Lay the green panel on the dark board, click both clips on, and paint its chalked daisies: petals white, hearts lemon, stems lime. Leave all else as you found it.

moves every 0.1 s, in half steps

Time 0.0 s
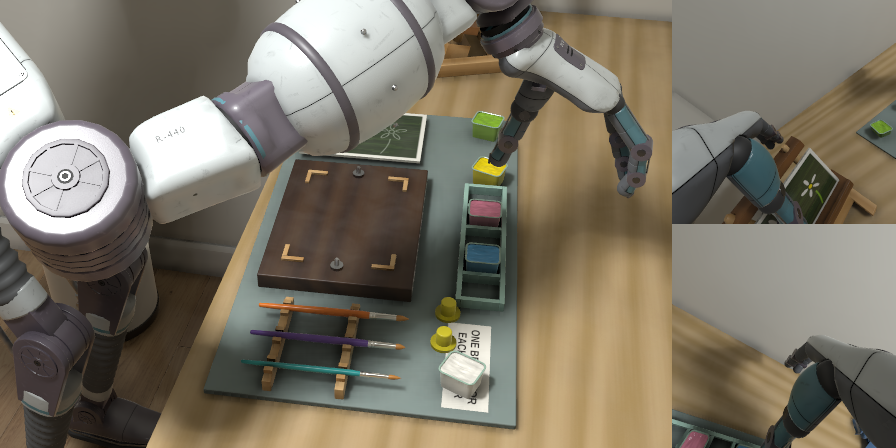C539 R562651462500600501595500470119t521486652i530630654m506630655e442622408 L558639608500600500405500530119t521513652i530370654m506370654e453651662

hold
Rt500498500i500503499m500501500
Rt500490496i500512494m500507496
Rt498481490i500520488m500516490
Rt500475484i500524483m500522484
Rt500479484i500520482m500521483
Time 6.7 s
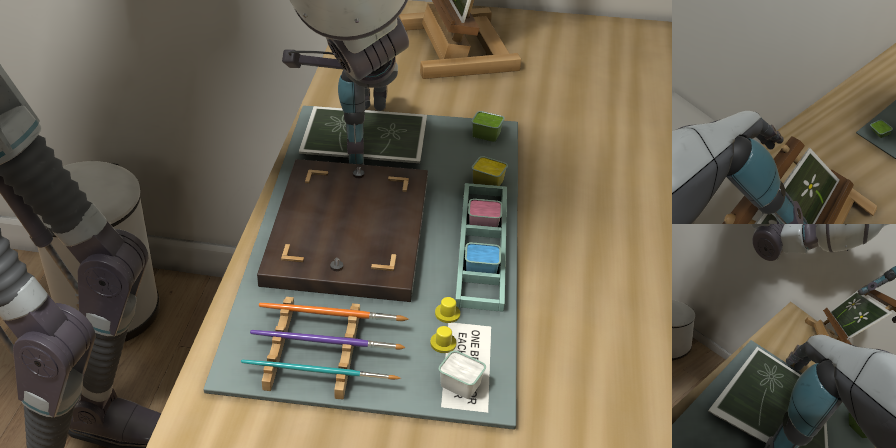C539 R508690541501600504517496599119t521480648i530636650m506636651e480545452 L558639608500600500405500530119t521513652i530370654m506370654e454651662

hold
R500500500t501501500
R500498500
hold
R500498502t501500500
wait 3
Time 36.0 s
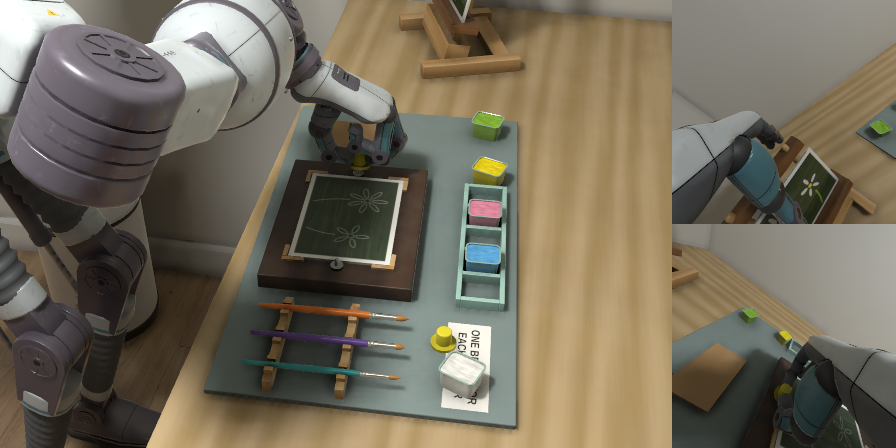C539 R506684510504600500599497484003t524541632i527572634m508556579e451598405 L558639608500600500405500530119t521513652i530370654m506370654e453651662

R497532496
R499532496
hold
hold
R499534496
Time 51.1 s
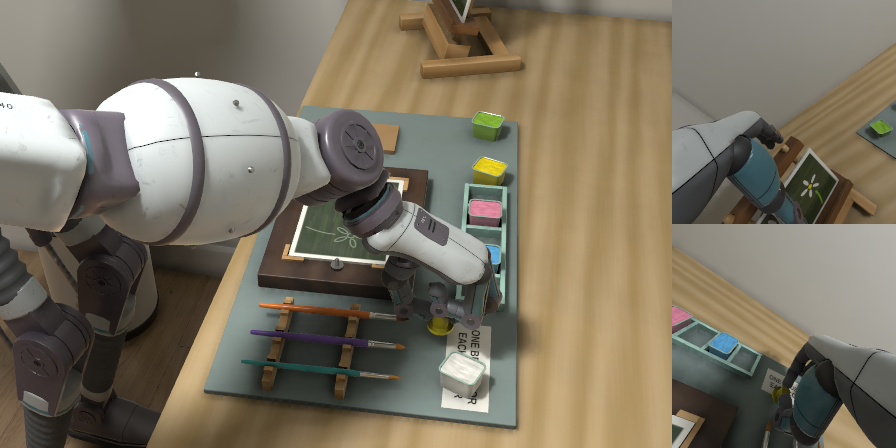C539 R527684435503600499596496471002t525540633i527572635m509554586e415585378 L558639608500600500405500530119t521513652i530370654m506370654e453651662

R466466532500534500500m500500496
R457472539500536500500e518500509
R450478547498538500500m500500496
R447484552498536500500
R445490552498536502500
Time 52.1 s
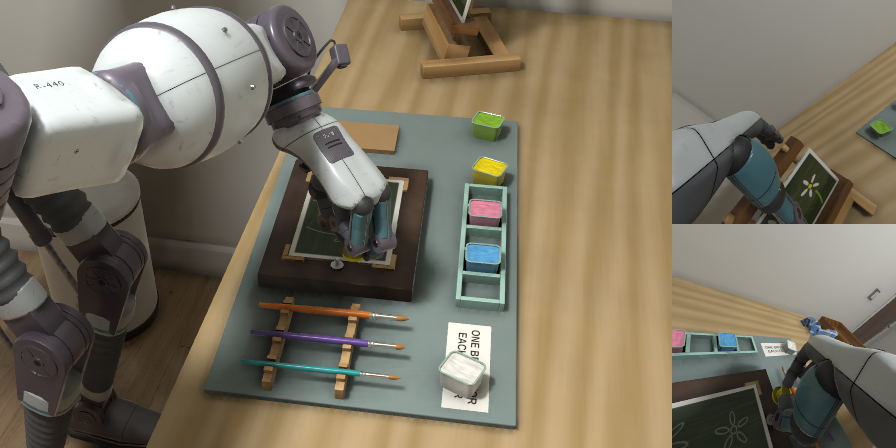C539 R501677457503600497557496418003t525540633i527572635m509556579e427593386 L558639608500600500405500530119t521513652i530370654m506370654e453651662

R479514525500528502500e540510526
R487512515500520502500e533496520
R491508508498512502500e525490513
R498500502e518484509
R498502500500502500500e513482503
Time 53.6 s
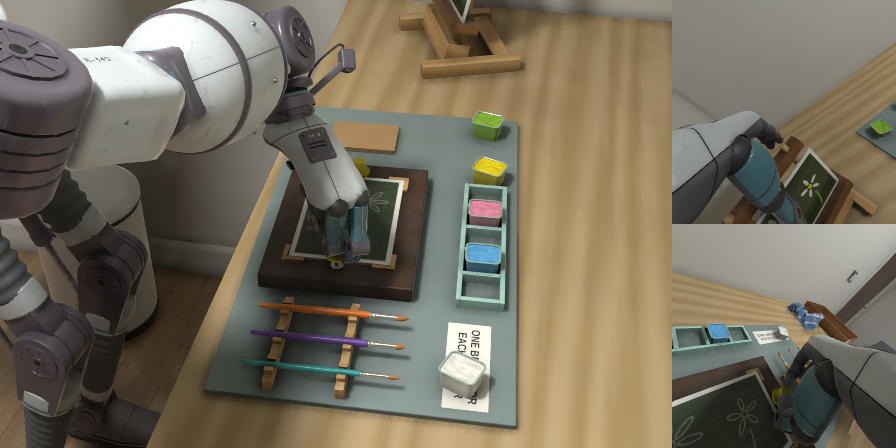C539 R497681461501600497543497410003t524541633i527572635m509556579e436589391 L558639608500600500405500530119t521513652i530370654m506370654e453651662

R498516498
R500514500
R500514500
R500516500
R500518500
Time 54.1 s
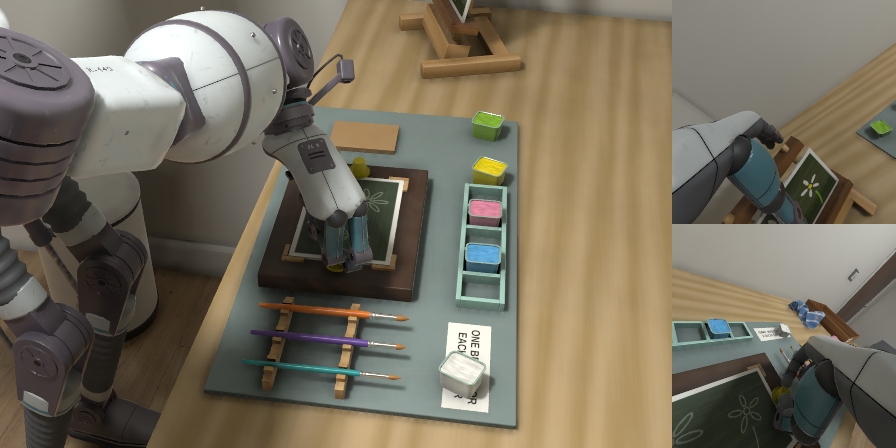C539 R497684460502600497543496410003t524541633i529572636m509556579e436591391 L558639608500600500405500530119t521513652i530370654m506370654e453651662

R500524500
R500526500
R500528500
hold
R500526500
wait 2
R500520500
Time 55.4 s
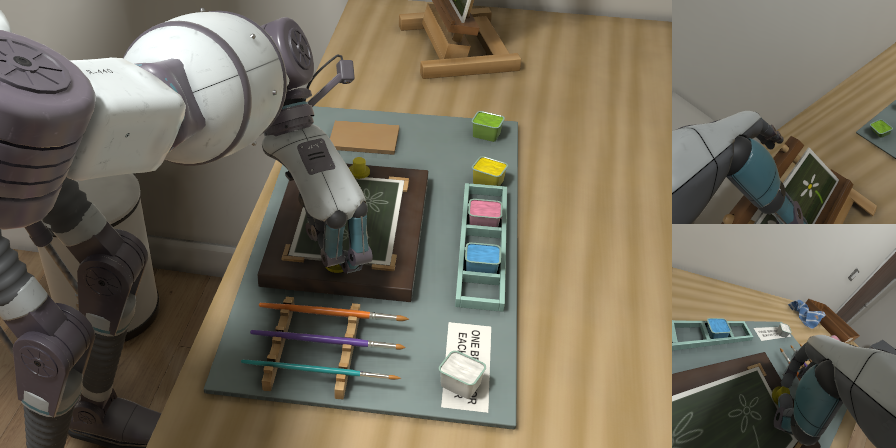C539 R497684460502600497543497410003t524541633i529572636m509556579e436591391 L558639608500600500405500530119t521513652i530370654m506370654e453651662

hold
hold
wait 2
R500500502t501507497i500492496
R500502502t500501500i500499500
R500500500t500499500i500501500
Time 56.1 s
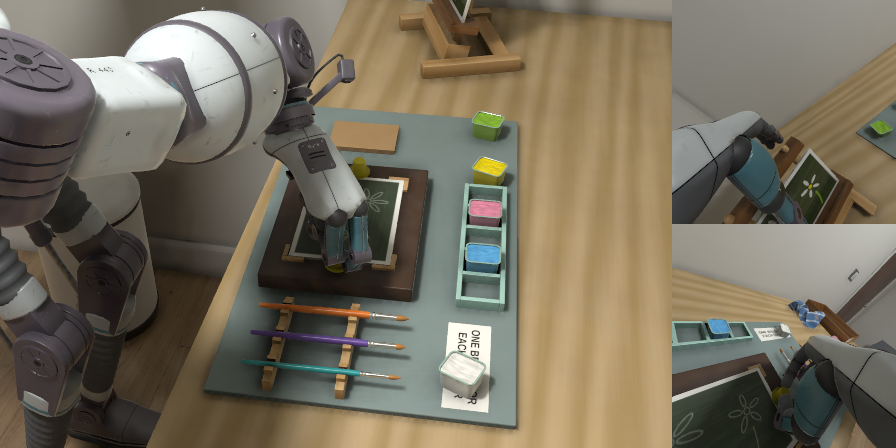C539 R497684460502600497543496410003t523540634i529572637m509556579e436591391 L558639608500600500405500530119t521513652i530370654m506370654e453651662

R500498500
R500498500t500499499i500501499
R500496500t500499499i500501499
R500492500t501495500i500505500m500500501
R498490500t501493500i499509500m500499506
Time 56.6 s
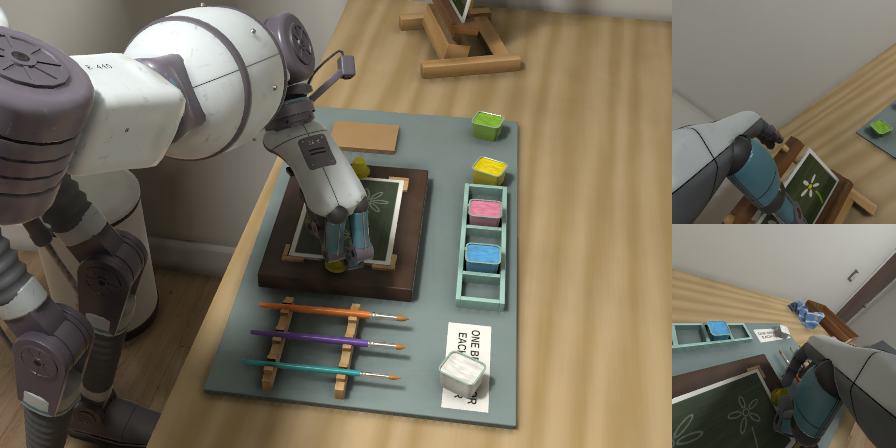C539 R497682460502600497543496410009t524537633i529576636m509556579e436591391 L558639608500600500405500530119t521513652i530370654m506370654e453651662

R498488500i498508499m500500507
R500484500t500498500m500500507
R502474500t500501500i498502500m500500507
R500466500i499500500m500499506
R500468500i499500500m500499505
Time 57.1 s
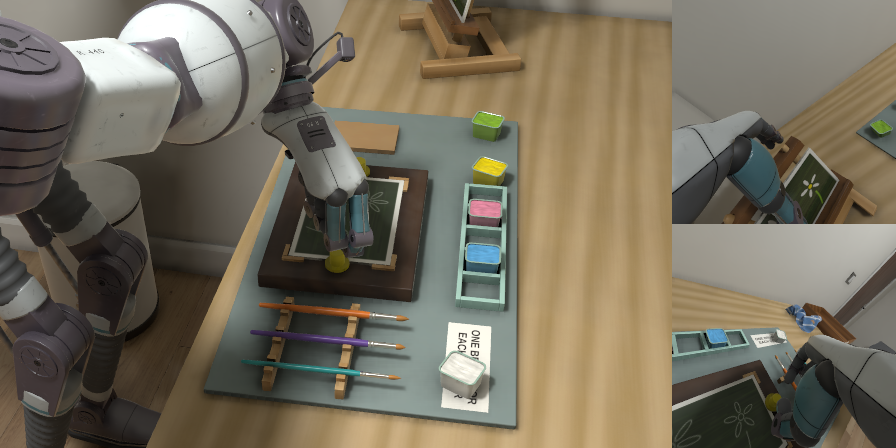C539 R497676461502600497543496410014t524534633i526582635m509555591e436588390 L558639608500600500405500530119t521513652i530370654m506370654e453651662

R500480500
R500490500
hold
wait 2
Rt500499501i500502502m500500501
Rt501493509i500511512m499501514
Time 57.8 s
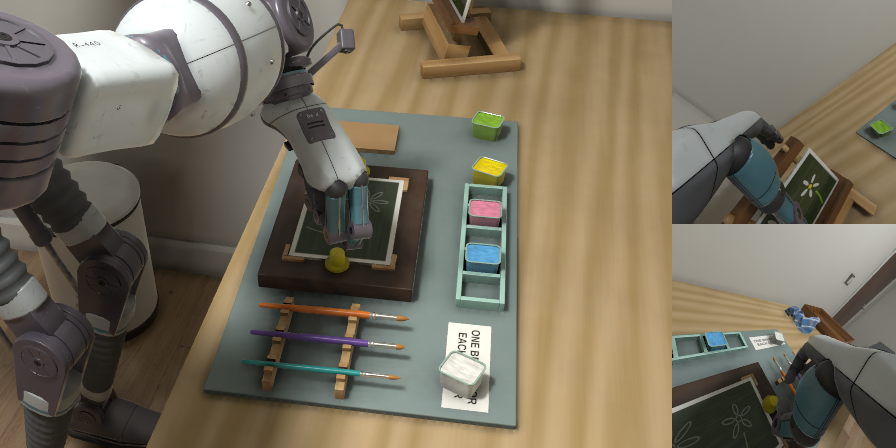C539 R497674461502600497543496410014t524534633i526583636m509554593e435586390 L558639608500600500405500530119t521513652i530370654m506370654e453651662

Rt501476519i501529519m498518542
Rt499463518i505539515m499545556
Rt498463509i507530506m501571544
Rt497475500i507514500m502552520
Rt498488498i504507499m502531503
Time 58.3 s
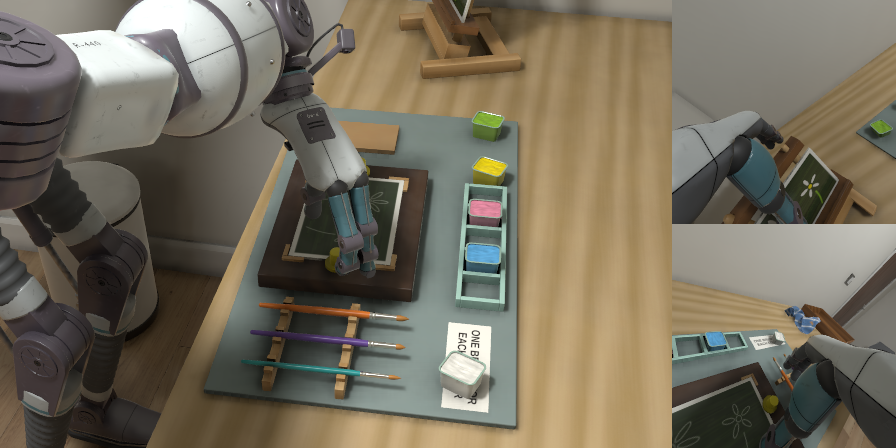C539 R497674461502600497543496410110t523491653i532625655m508617655e435586390 L558639608500600500405500530119t521513652i530370654m506370654e453651662

Rm501513500
hold
Rm500504500
hold
Rt500508502i500497501m500497500
R500500498500502500500t500512502i500493501m500493500
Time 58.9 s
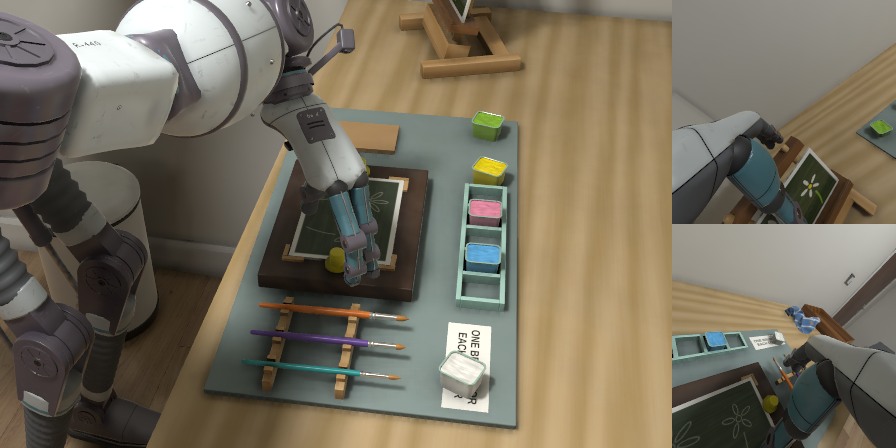C539 R497674461502600497543496410119t521488652i534629654m509630655e435586390 L558639608500600500405500530119t521513652i530370654m506370654e453651662

R499500494498506500500t500514501i500490501m500490500e505494503
R500500490498510498500t500511500i500490500m500489500e509486504
R500500488498512498500t500509500i500491500m500489500e511484506
R497502486498514498500t500509500i500490500m500489500e511486506
R499500484498516498500t500510500i500490500m500489500e509484504
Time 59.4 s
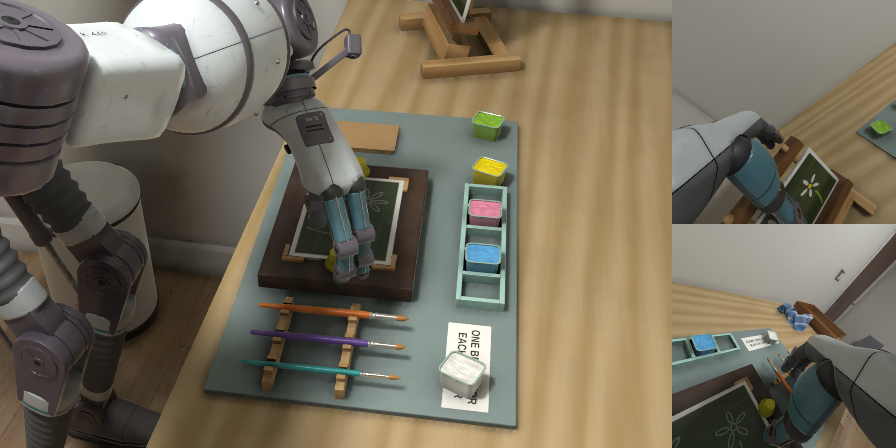C539 R497674458502600495535494406086t522506654i533613655m509613655e437584391 L558639608500600500405500530119t521513652i530370654m506370654e453651662

R498500480496516499500t500511500i500490500m500489500e509484504
R498500478496516499500t500509500i500490500m500489500e509484504
R498500480498516498500t500508500i500490500m500489500e509484504
R500498478498516498500t500508500i500489500m500489500e507482503
R498500478496516501500t500508500i500489500m500489500e507484505
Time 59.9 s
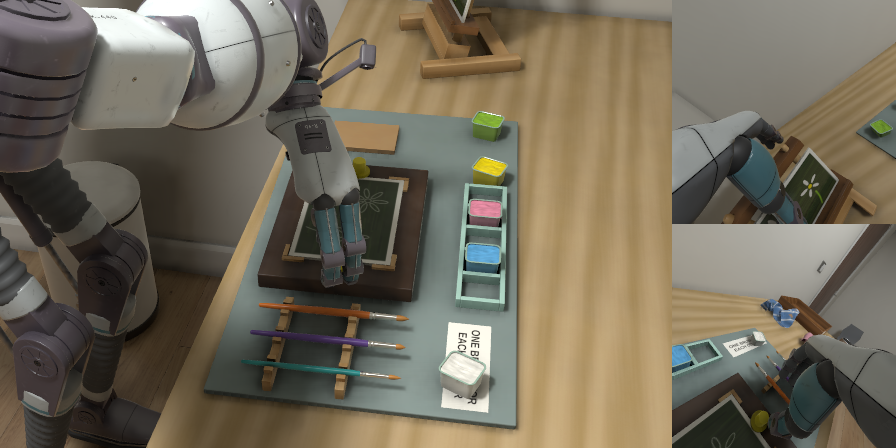C539 R496674452503600492520492402056t521520654i533597655m509596655e439579391 L558639608500600500405500530119t521513652i530370654m506370654e453651662

R498500478496516501500t500509500i500489500m500489500e507484505
R498500478496516499500t500509500i500489500m500489500e509482506
R498500478496516499500t500510500i500489500m500489500e507490505
R500500480496516499500t500511500i500493500m500494500
R498500482496516501500t500505499i500493499m500494499
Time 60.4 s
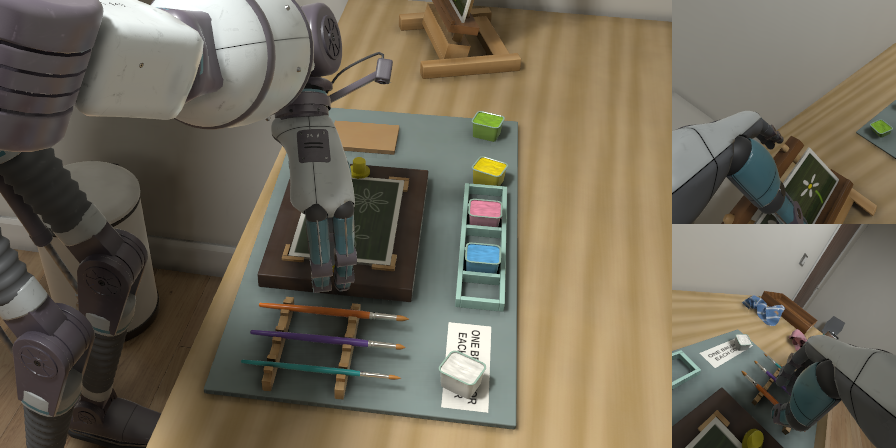C539 R496674446502599488505488401025t522534654i533580655m509579655e440576392 L558639608500600500405500530119t521513652i530370654m506370654e453651662

R499502484496516501500t500505499e509492506
R499504486498516498500t500502499i500498499m500498499e515484511
R500504490496516499500t500509498i500496499m500497499e514488509
R500504492496516501500t500501500i500499500m500499500e517492513
R501506494498514500500t500501500i500501500e517488513
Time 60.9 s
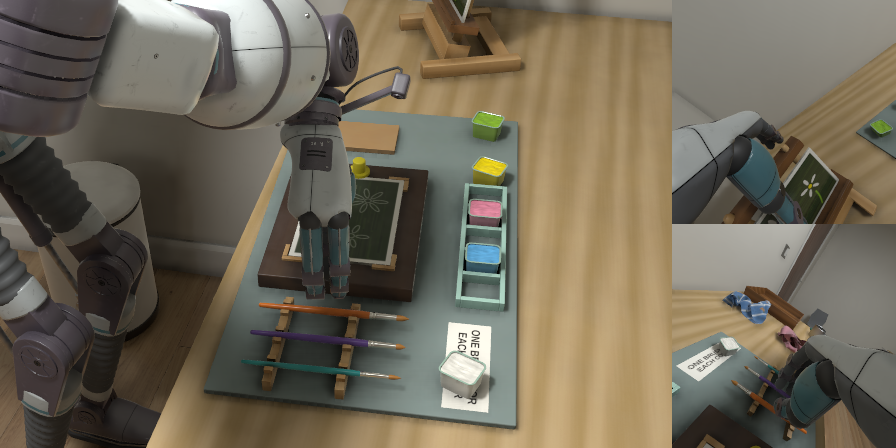C539 R495675442500599485490485402012t522542652i533574654m509575654e443574394 L558639608500600500405500530119t521513652i530370654m506370654e453651662

R501504496498510500500t501507498i499497499m500496499e515484511
R499502496498506500500t500498501i500501501m500501501e512484510
Rt500505499i500497500m500498499e510484508
R500500500500502500500t499495502i501502501m500502501
hold
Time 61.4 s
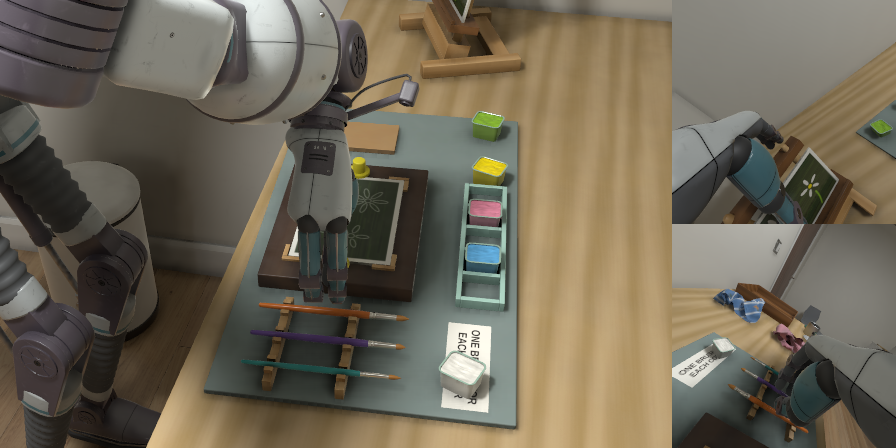C539 R495676442500599484485484403009t522544652i533574654m509574654e446571397 L558639608500600500405500530119t521513652i530370654m506370654e453651662

Rm500502501
Rt500499500
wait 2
R498510500
R498522500
R498532500
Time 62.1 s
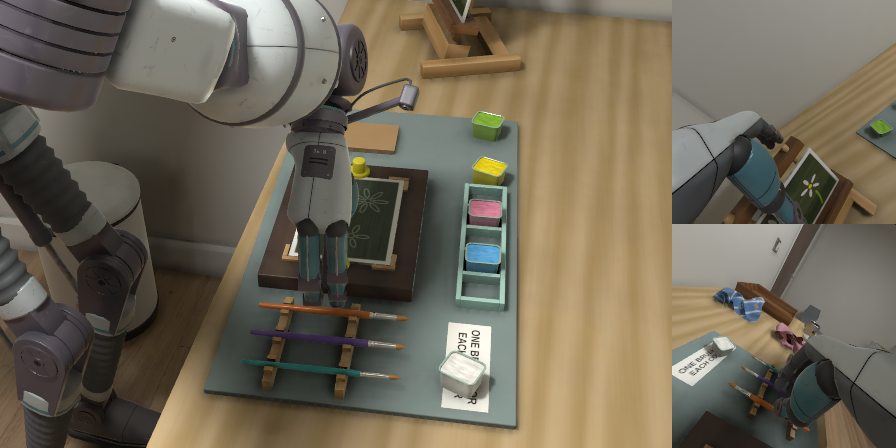C539 R495678442500599484484484403014t521541653i534576655m509576654e446572397 L558639608500600500405500530119t521513652i530370654m506370654e453651662

R498538502500502500500
R498536502
R500528500
R500516500
R500510500
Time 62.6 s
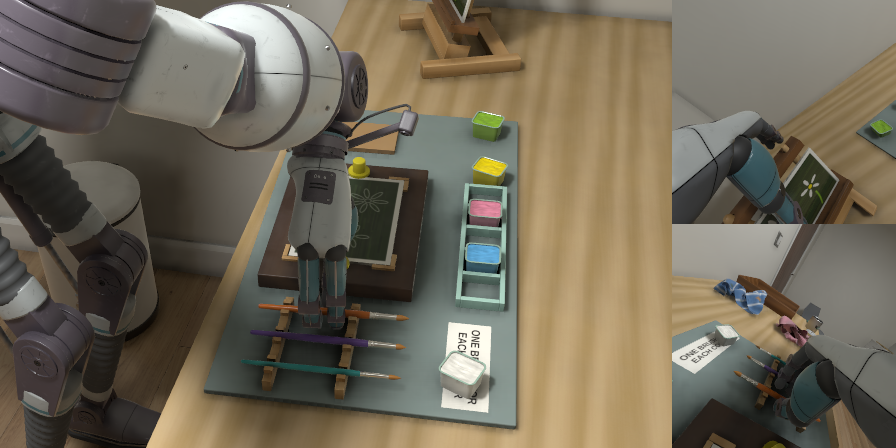C539 R495686442499599484484484403014t521541653i534576655m509576654e448577398 L558639608500600500405500530119t521513652i530370654m506370654e453651662

hold
hold
hold
Rt500503500i500497500m500497500
Rt500504500i500495500m500495500
Rt500504500i500495500m500495500
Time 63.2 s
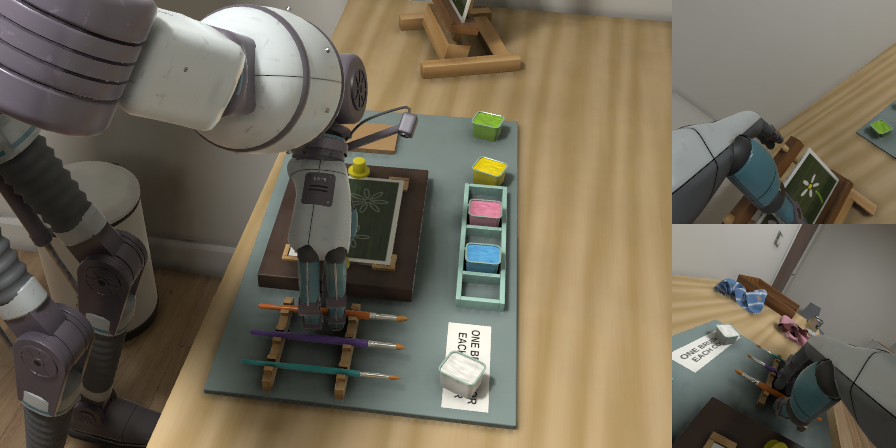C539 R495686442499599484484484403011t521542653i534573655m509573655e448577399 L558639608500600500405500530119t521513652i530370654m506370654e453651662

Rt500499500i500495500m500495500
Ri500495500m500495500
Ri500494500m500495500
Rt500505499i499499499m500499499
Rt501513497i499497498m500498498
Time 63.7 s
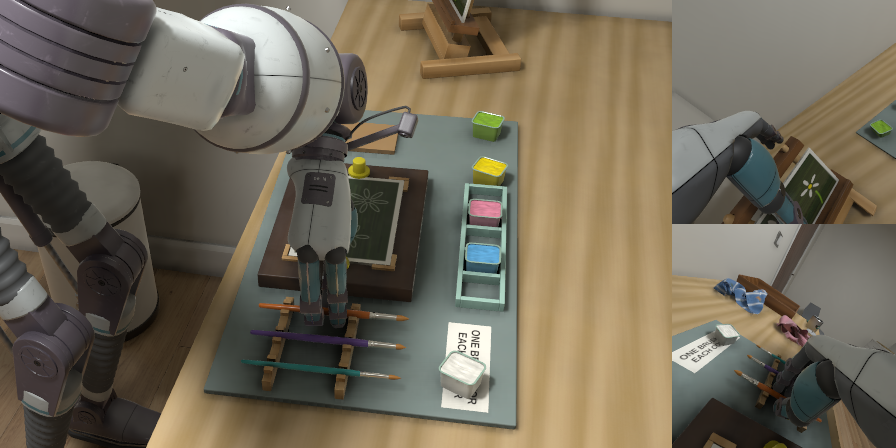C539 R495686442499599484483484403006t521541653i534567655m509567655e448577398 L558639608500600500405500530119t521513652i530370654m506370654e453651662

Rt502519494i498495497m500495496
Rt502518494i498493497m499493496
Rt502518494i498492497m499492496
Rt502517495
hold
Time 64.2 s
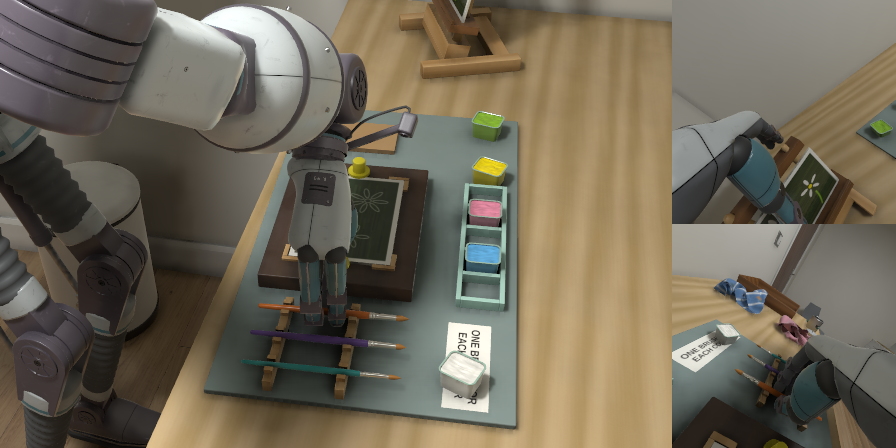C539 R495686442499599484484484403003t521544653i533568654m509568654e448577399 L558639608500600500405500530119t521513652i530370654m506370654e453651662

hold
Rt501509498i499496499m500496499
Rt500500499i499500500m499500500
Rt500499500i500501500m500501500
hold
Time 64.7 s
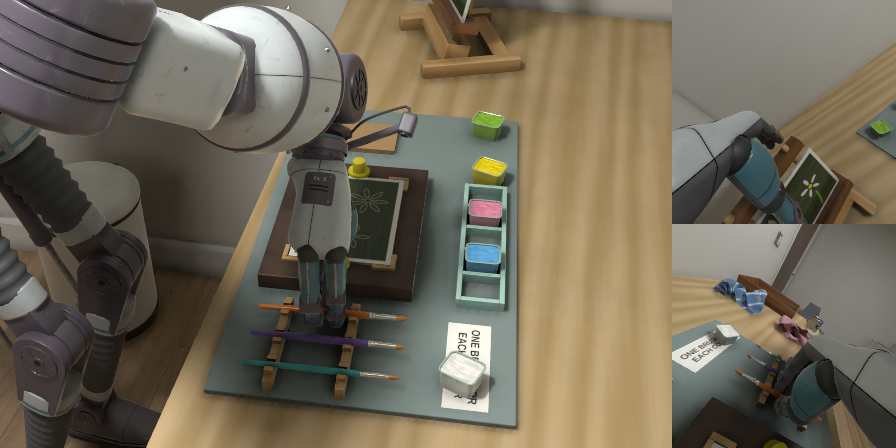C539 R495686442499599484483484403006t521542653i533569655m509569654e448577399 L558639608500600500405500530119t521513652i530370654m506370654e453651662

Rt500500499i500501500m500501500
Ri500502500m500502500
Rt500497500i500504500m500504500
Ri500503500
Rm500502500
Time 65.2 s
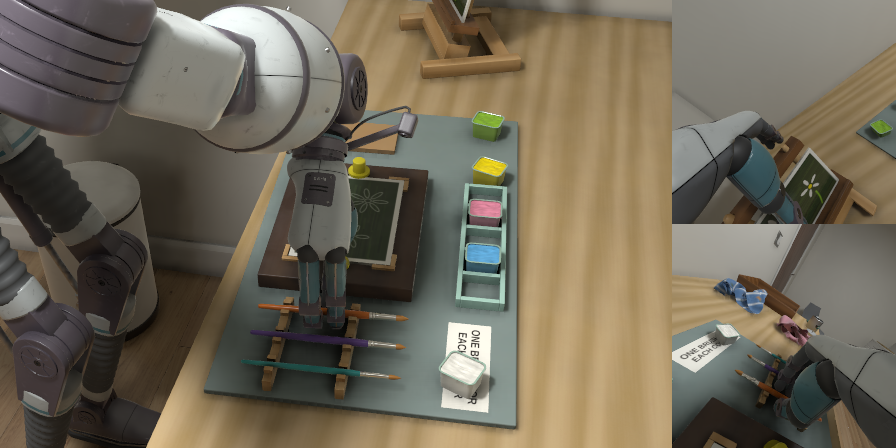C539 R495686442499599484483484403012t521540653i533572654m509573654e448577399 L558639608500600500405500530119t521513652i530370654m506370654e453651662

Rt501500500i500503500m500502500
Rm500502500
Ri501502500
Rt500501500
hold
R500502500
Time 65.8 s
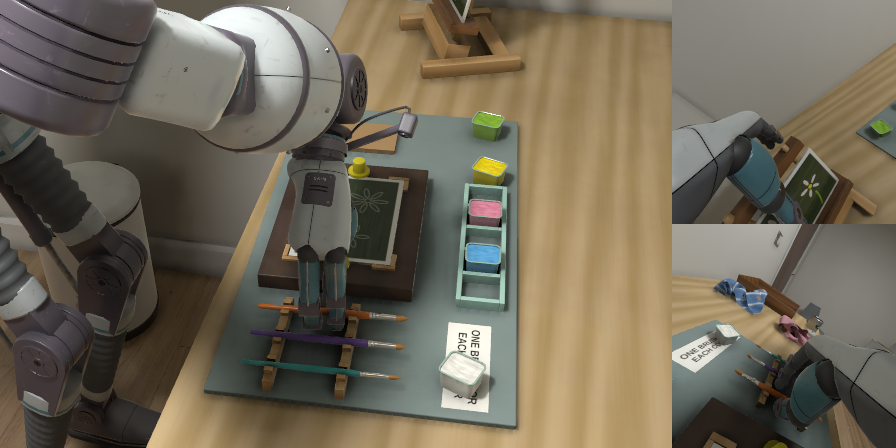C539 R495686442499599484483484403014t521540653i534575655m509575654e448577399 L558639608500600500405500530119t521513652i530370654m506370654e453651662

hold
R500502500
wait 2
Rt500503500i500497500m500497500
Rt500504500i500495500m500495500
Rt500504500
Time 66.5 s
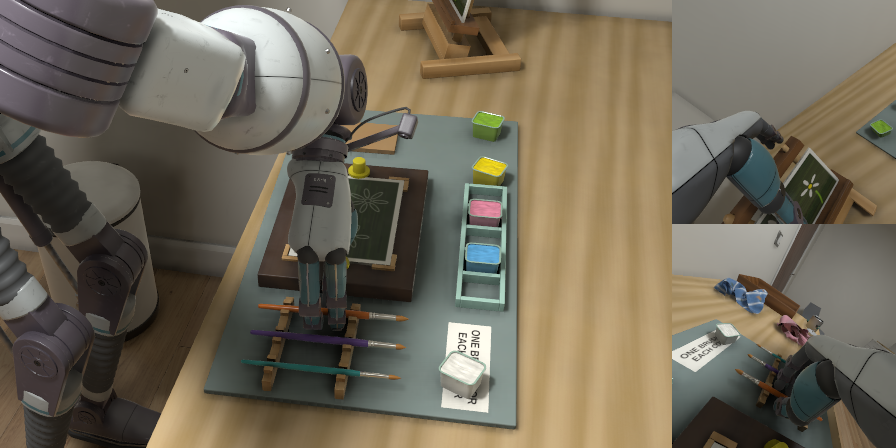C539 R495687442499599484484484403009t522542653i534572655m509572654e448578399 L558639608500600500405500530119t521513652i530370654m506370654e453651662

Rt500499500i500495500m500495500
Ri500495500m500495500
Ri500495500m500498500
R500502500t500505499i499499499m500499499
Rt501513497i499497498m500497498
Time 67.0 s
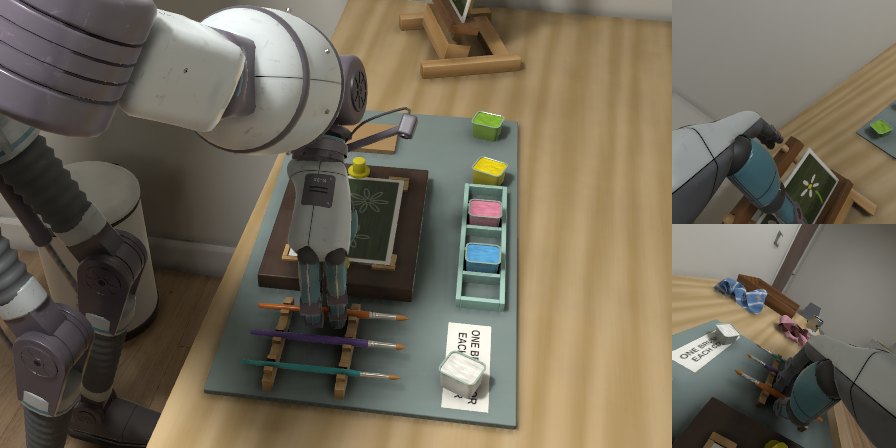C539 R495687442499599484483484403006t521541653i534568655m509568654e448578399 L558639608500600500405500530119t521513652i530370654m506370654e453651662

Rt502519494i498495497m499494496
Rt502518494i498493497m499493496
Ri498492497m499492496
Rt502516495
Ri499491497
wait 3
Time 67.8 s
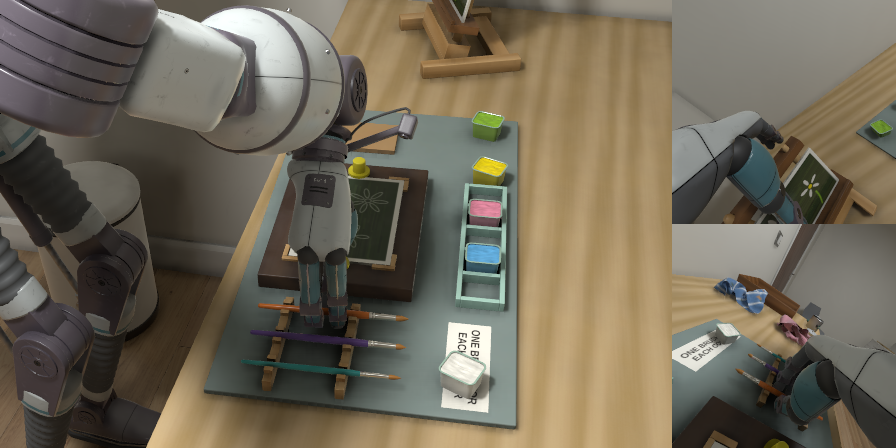C539 R495687442499599484483484403003t521544653i534568654m509569654e448578399 L558639608500600500405500530119t521513652i530370654m506370654e453651662

R500498500
R500494500
R500488500
R500480500
R502470500500498502500
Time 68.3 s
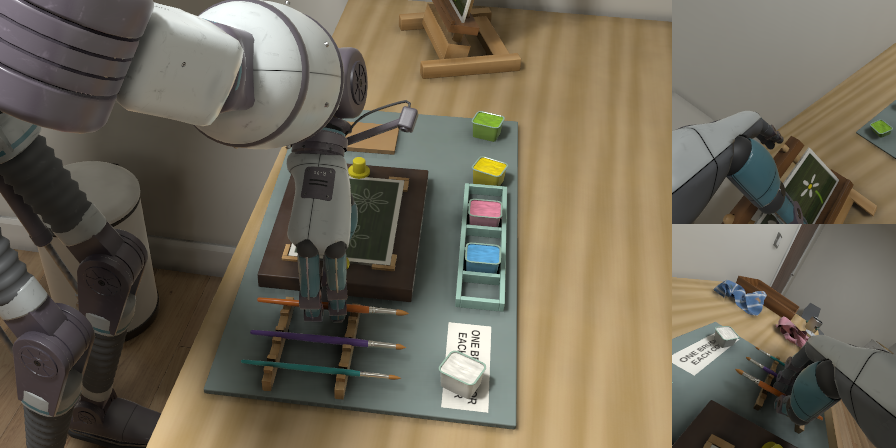C539 R495683442499599484484484403003t521544653i534568654m509569654e448576398 L558639608500600500405500530119t521513652i530370654m506370654e453651662

R504462497501496504500
R507458493500492508500
R511458485501486514500
R516460480500482520500
R520468476499478523500
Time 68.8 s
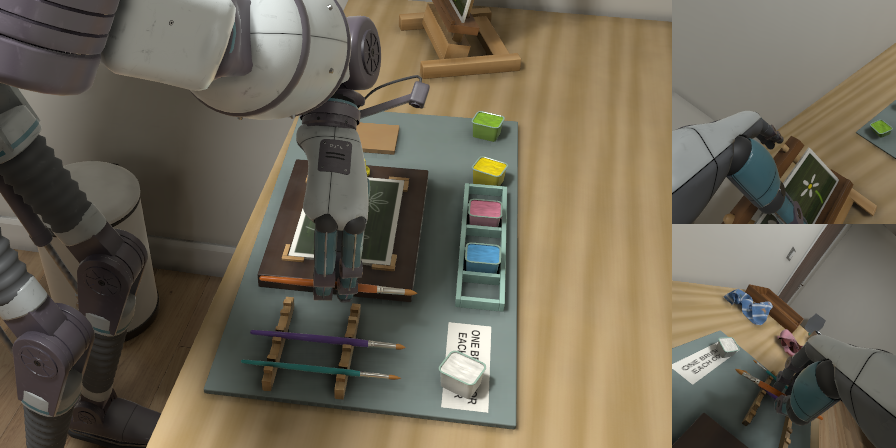C539 R497673439489598483497483402003t521545653i534568654m509569654e446568397 L558639608500600500405500530119t521513652i530370654m506370654e453651662

R521474473499476525500
R525478470499474527500
R526484468499474527500
R528488466499474525500
R527488464499474525500
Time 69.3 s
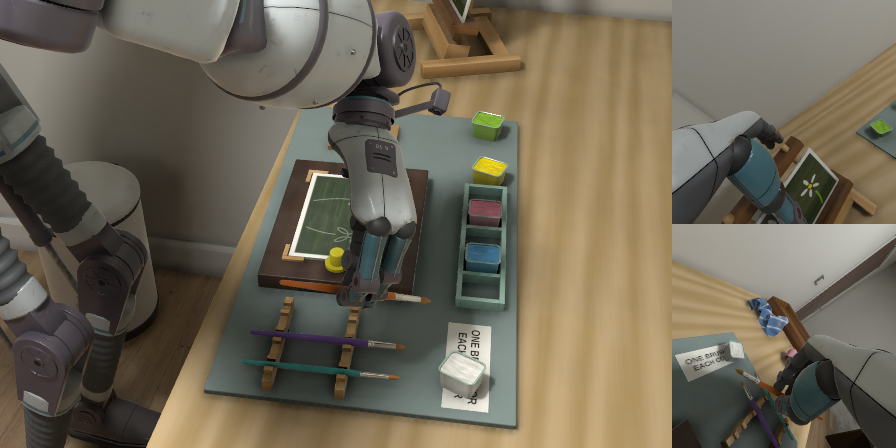C539 R503668430471593478525485404003t521545653i534568654m509569654e446561397 L558639608500600500405500530119t521513652i530370654m506370654e453651662

R527488464499474525500
R528490466499474527500
R528492466499474527500e508476511
R529492463499474525500
R534494456499474523500
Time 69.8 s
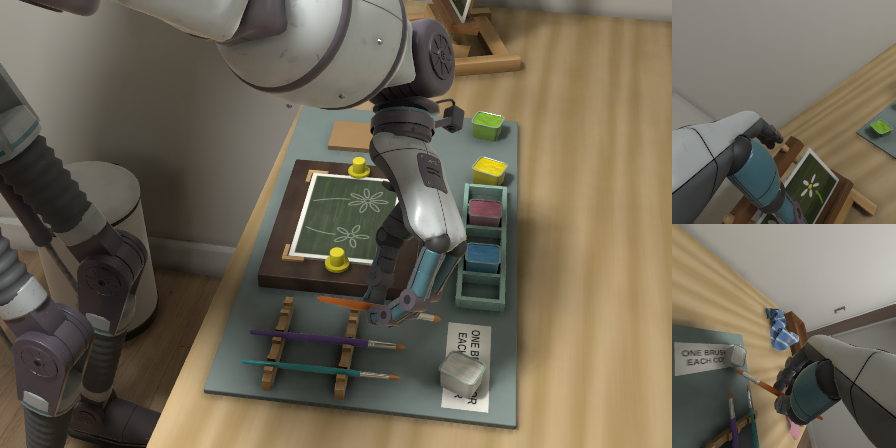C539 R510665420455583468550494413003t521545653i534568654m509569654e448555400 L558639608500600500405500530119t521513652i530370654m506370654e453651662

R537496450499476523500
R537498450500480518500
R531502453501484514500e497512495
R521504465500490508500e492520489
R514502477501494504500e492522489
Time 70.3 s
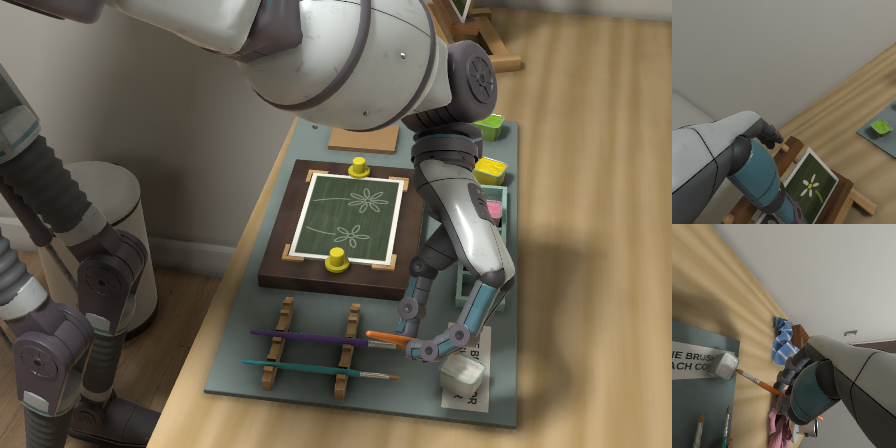C539 R518665408449576461562501422003t521545653i534568654m509569654e449556400 L558639608500600500405500530119t521513652i530370654m506370654e453651662

Re494512493
R502502498
hold
hold
hold
hold
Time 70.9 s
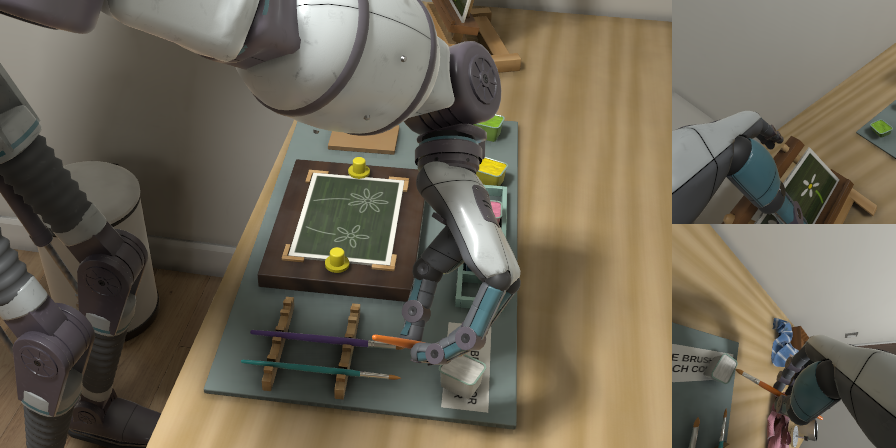C539 R519665407449577461563502422003t521545653i534568654m509569654e448558399 L558639608500600500405500530119t521513652i530370654m506370654e453651662

hold
R500510500
R498518500
R498526502
R500524502
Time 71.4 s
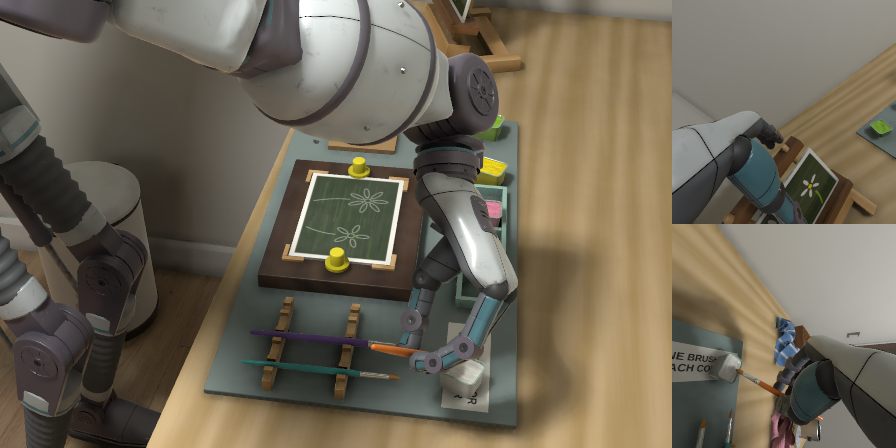C539 R519669407449577461563502422003t521545653i534568654m509569654e448560399 L558639608500600500405500530119t521513652i530370654m506370654e453651662

R500520500
R500512500
hold
R498500500
R497494505
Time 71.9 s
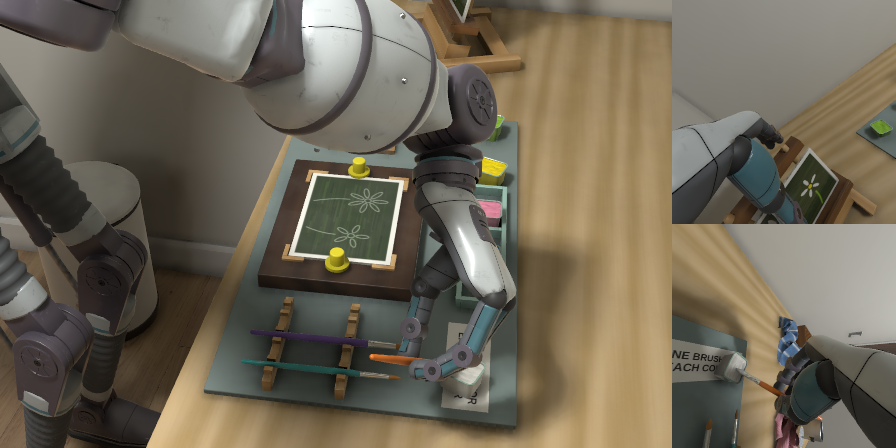C539 R519671408449577461563502422003t521545653i534568654m509569654e449561400 L558639608500600500405500530119t521513652i530370654m506370654e453651662

R494486511
R491474524
R484468540
R474470562
R465476581
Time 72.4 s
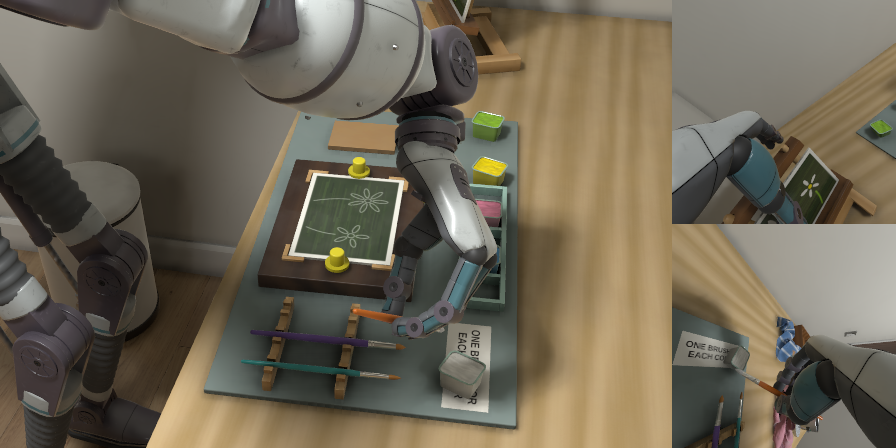C539 R514664418450577461563501422003t521545653i534568654m509569654e449558400 L558639608500600500405500530119t521513652i530370654m506370654e453651662

R462484595
R458492603
R456496605
R455498607
R455500607
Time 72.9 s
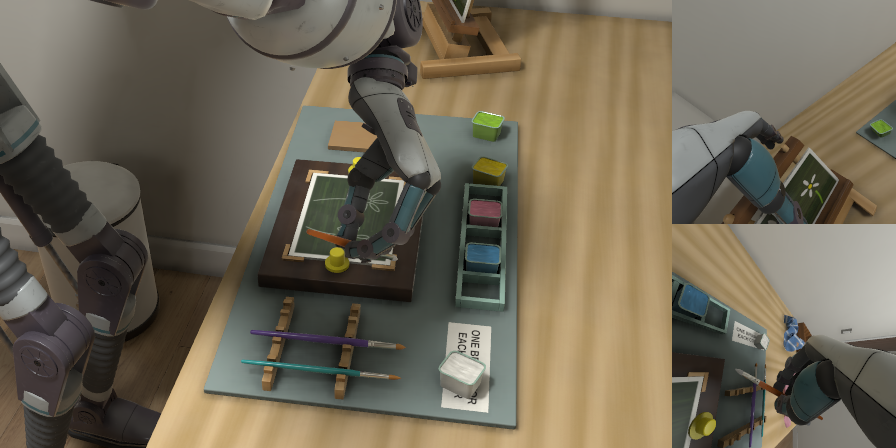C539 R502662446450577460563501422003t521545653i534568654m509569654e456558407 L558639608500600500405500530119t521513652i530370654m506370654e453651662

R456502605e548494557
R460510594e553482569
R468514582e552478573
R476526562e544486565
R484526542e530498545
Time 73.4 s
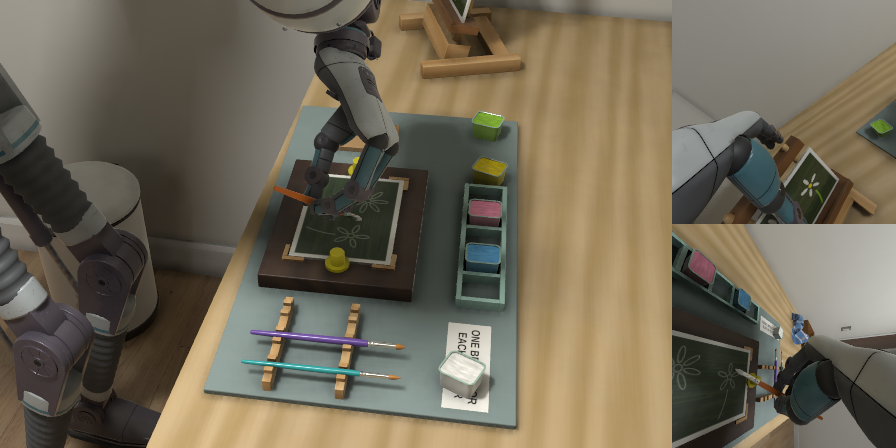C539 R493666467449576460563501422003t521545653i534568654m509569654e468555423 L558639608500600500405500530119t521513652i530370654m506370654e453651662

R490522522
R494516509
R498508502
R500504502500500500500
hold
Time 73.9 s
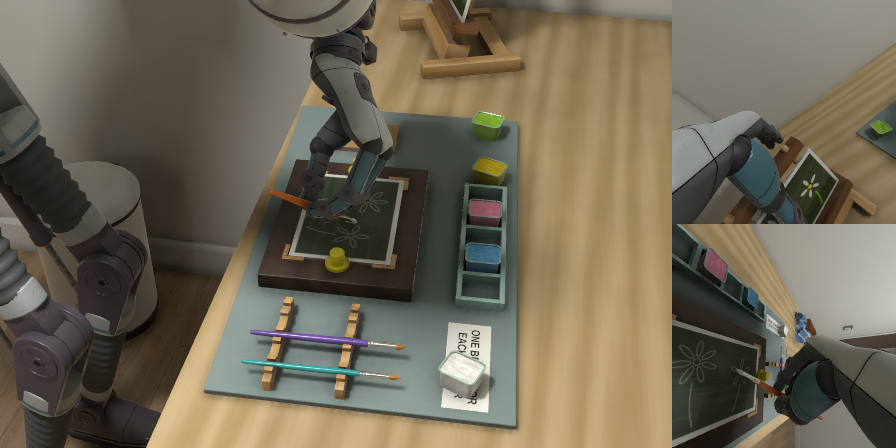C539 R492669469449576460563502422003t521545653i534568654m509569654e471557426 L558639608500600500405500530119t521513652i530370654m506370654e453651662

hold
hold
hold
R501502504498500500500t502515495i497490496
R502504508
R501508506
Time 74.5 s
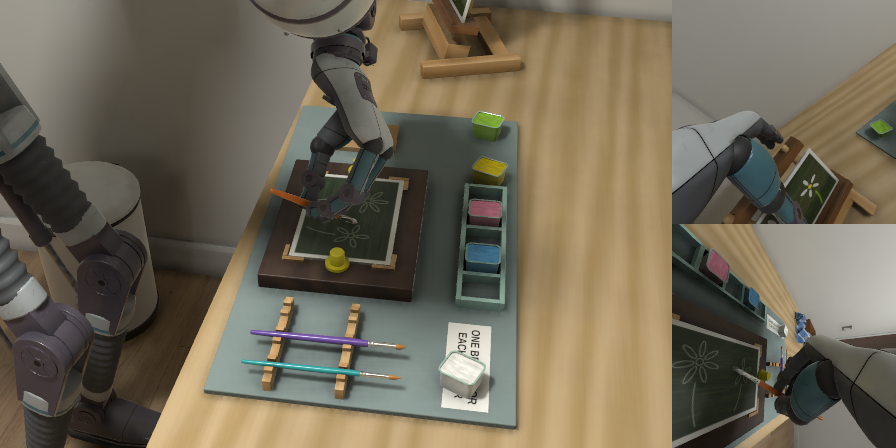C539 R492669470449576460563501422003t521544653i533568654m509569654e471557428 L558639608500600500405500530119t521513652i530370654m506370654e453651662

R500508502
R497506496500500498500
R494502493
R494500491
R496500491
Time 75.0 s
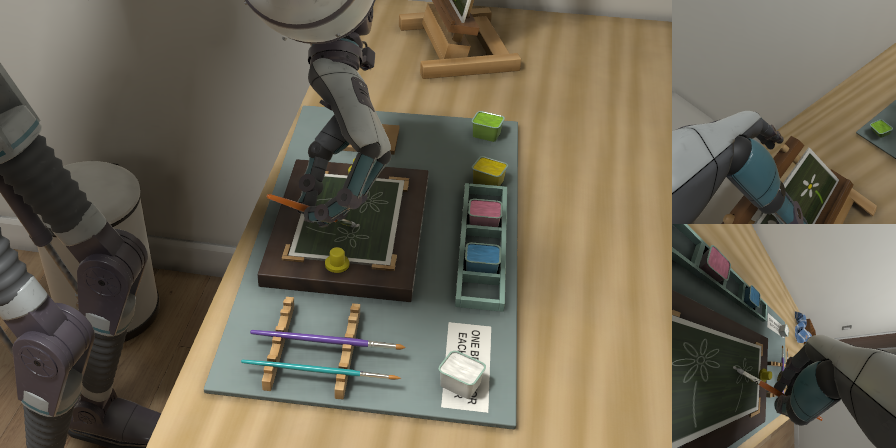C539 R491671469450576460563500422003t521544653i533568654m509569654e471558427 L558639608500600500405500530119t521513652i530370654m506370654e453651662

R496500491
R496500491
R499492494
R504486497
R517490492
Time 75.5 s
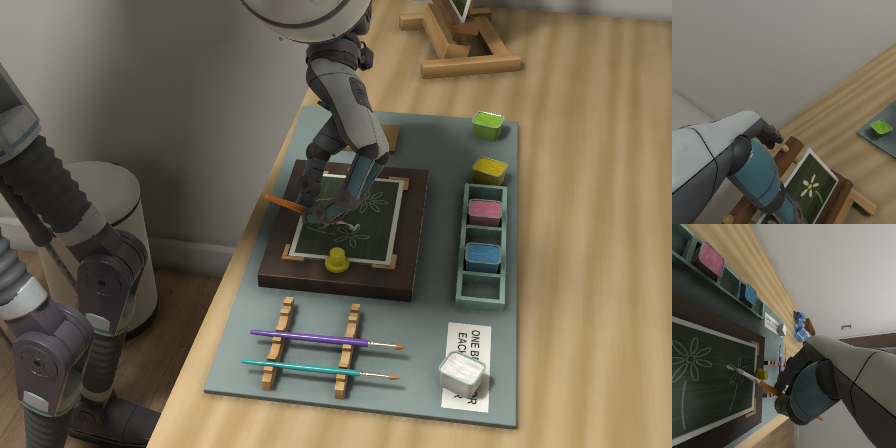C539 R491669467450576460563500422003t521544653i533568654m509569654e470556425 L558639608500600500405500530119t521513652i530370654m506370654e453651662

R527496484
R522500485
hold
hold
R500498500
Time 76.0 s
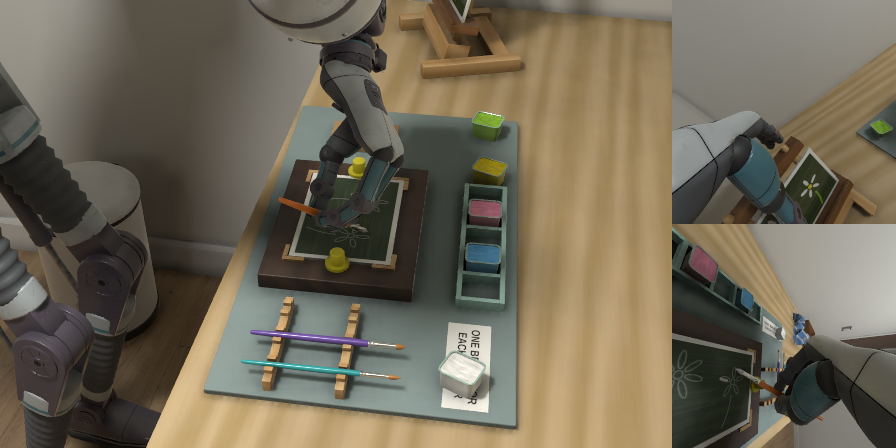C539 R495669465449576460563500422003t521544653i533568654m509569654e469556425 L558639608500600500405500530119t521513652i530370654m506370654e453651662

R500500500
R500506498
R499514496
R495512497
R492504500
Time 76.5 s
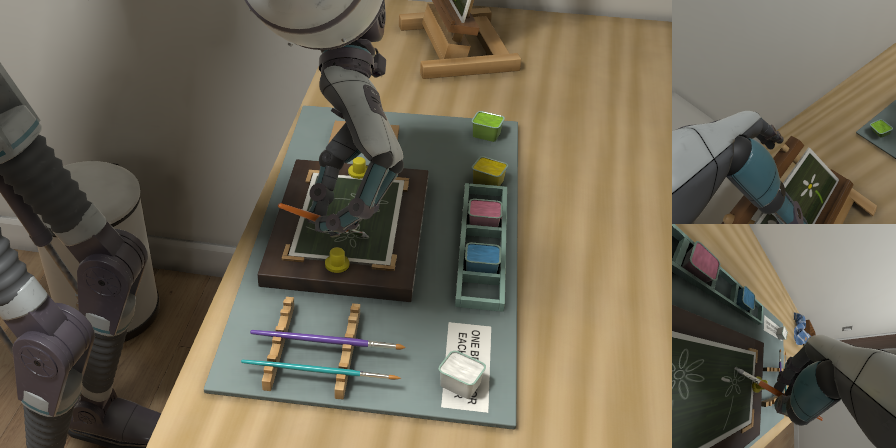C539 R495671464449576460563500422003t521544653i533568654m509569654e470557425 L558639608500600500405500530119t521513652i530370654m506370654e453651662

R490500502
R488500502
R488500502
R492500500
R496492501
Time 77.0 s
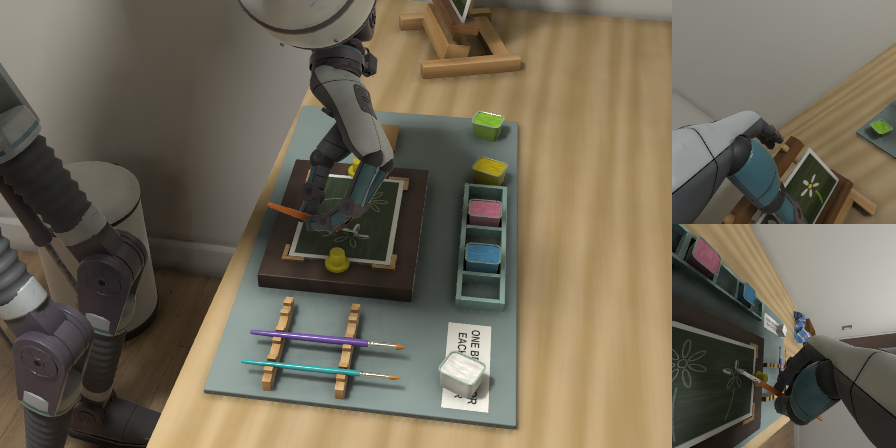C539 R492671465450576460563500422003t521544653i533568654m509569654e469557424 L558639608500600500405500530119t521513652i530370654m506370654e453651662

R498486498
R496490482
R492496469
R493500475
hold
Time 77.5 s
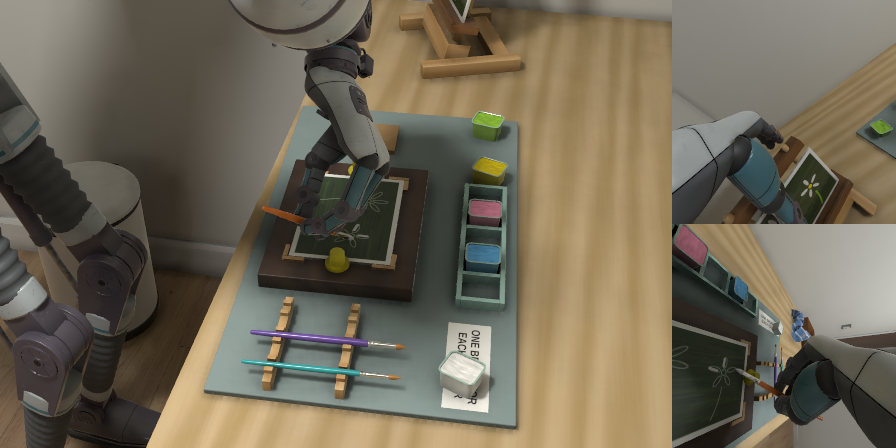C539 R491669460450576460563500422003t521544653i533568654m509569654e466555420 L558639608500600500405500530119t521513652i530370654m506370654e453651662

Rt501515496
hold
hold
R500500498
R499500496
